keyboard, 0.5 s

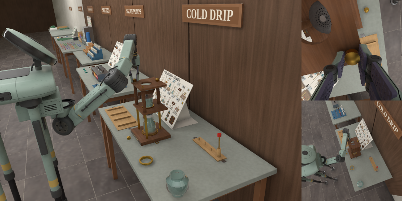R -135 463 1531, -1 100 7, -99 0 -11, 24. Base. Camera 854, -3 38 93, 100 7 0

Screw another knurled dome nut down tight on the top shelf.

> r1 e1 z10
